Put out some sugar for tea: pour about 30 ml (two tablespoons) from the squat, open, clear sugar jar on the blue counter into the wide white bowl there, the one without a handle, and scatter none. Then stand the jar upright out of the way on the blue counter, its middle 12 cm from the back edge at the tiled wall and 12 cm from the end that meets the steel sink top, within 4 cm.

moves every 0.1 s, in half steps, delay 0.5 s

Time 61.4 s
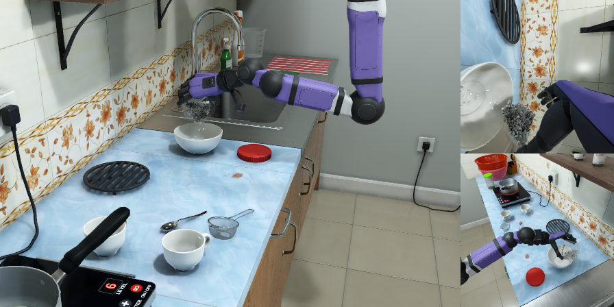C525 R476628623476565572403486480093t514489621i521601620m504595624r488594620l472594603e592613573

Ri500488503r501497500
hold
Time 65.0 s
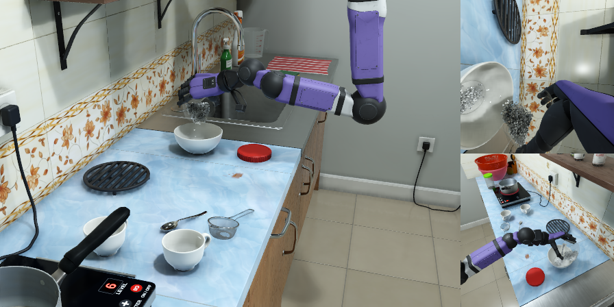C525 R476628623475563573403487478093t515489621i522601620m504595624r488593620l472594603e593613573

hold
hold
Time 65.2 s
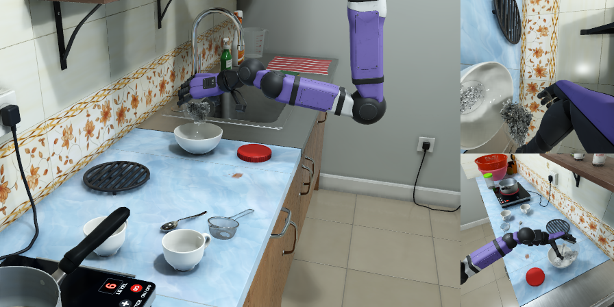C525 R476628623475563573403487478093t515489621i522601620m504595624r488593620l472594603e593613573

hold
hold
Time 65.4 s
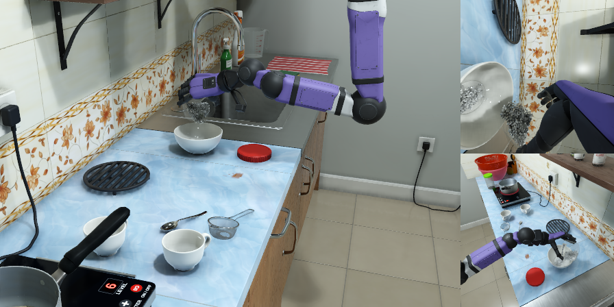C525 R476628623475563573403487478093t515489621i522601620m504595624r488593620l472594603e593613573

Rr500495501
hold
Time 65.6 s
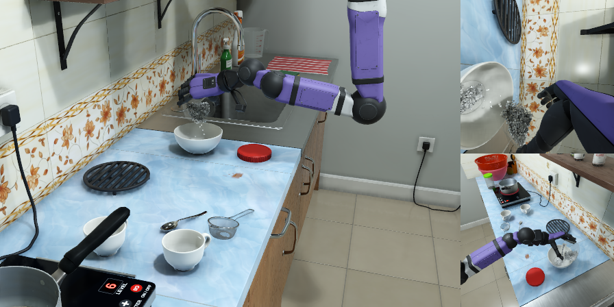C525 R476628623475563573403487478093t515489621i522601620m504595624r488594620l472594603e593613573

hold
hold
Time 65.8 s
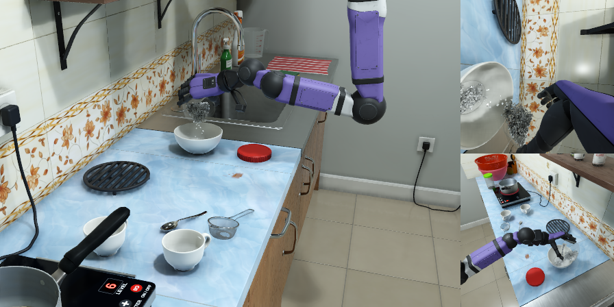C525 R476628623475563573403487478093t515489621i522601620m504595624r488594620l472594603e593613573

hold
hold
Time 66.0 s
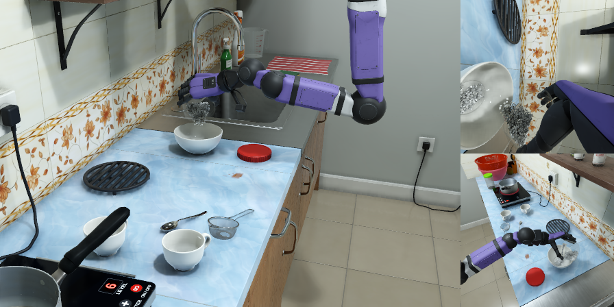C525 R476628623475563573403487478093t515489621i522601620m504595624r488594620l472594603e593613573

R499500498503498501500
hold
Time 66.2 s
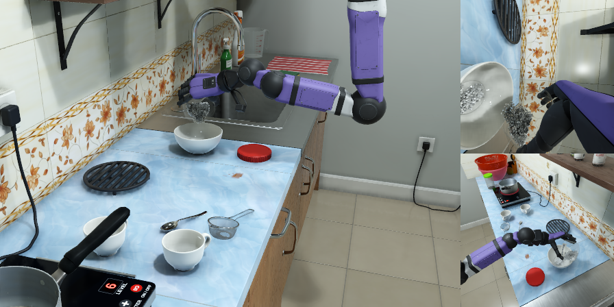C525 R476628623475563573403487478093t515489621i522601620m504595624r488593620l472594603e593613573

R500500500503498501500
hold
